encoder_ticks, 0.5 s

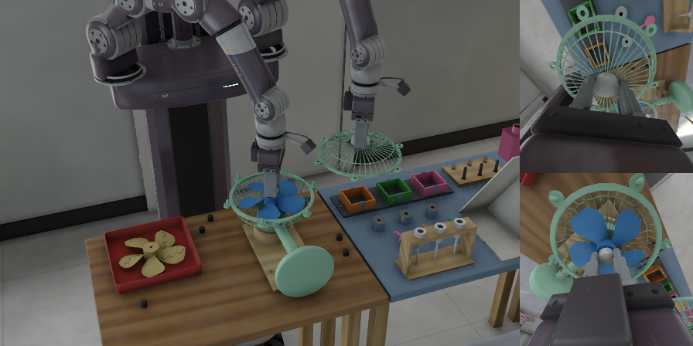R joints -39 42 31 74 0 34 157, 405 95 890, 0 0 -100, -88 47 0, 26. L joints 23 32 7 117 0 25 -143, 384 329 967, -1 0 -100, 87 -49 0, 42. Torso joints 763. Base. Camera 1607 -293 1792, -79 24 -56, 30 95 -3
1600,2520,2398,2892,2050,2432,3837,26,2313,2412,2123,3382,2050,2327,421,42,763,0,0,2048

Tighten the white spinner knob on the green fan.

1599,2522,2397,2891,2048,2432,3853,37,2313,2412,2122,3382,2050,2328,421,32,763,0,0,2048
